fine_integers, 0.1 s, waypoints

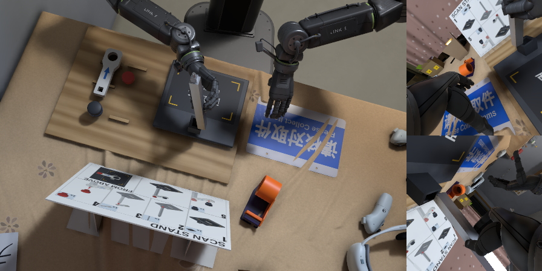R 616 -138 182, 99 -16 5, 17 98 -7, 16, tips 13 25 104, 13 54 105, 3 52 105, -10 50 101, -23 49 92. L 542 62 118, 0 0 -100, -100 0 0, 81, tips 13 10 103, 18 -89 104, 3 -90 105, -11 -90 102, -24 -88 86. Base. Camera 1013 -186 1164, -31 6 -95, -8 99 9
61624,-13843,18235,723,15204,-1850,1551,1271,2487,10402,1268,5385,10500,253,5211,10490,-1046,4953,10140,-2256,4905,9173,54225,6208,11838,22218,-22198,-26,8060,1266,1032,10331,1774,-8904,10425,334,-8954,10524,-1055,-9009,10211,-2365,-8789,8573,0,0,0

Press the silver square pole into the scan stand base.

61692,-13870,18226,717,15250,-1853,101,1548,5851,8727,1689,3181,9599,357,4374,10164,-977,4732,10056,-2288,4874,9139,54257,6240,11816,22218,-22198,-20,8060,1266,1032,10331,1774,-8904,10425,334,-8954,10524,-1055,-9009,10211,-2365,-8789,8573,8,25,0
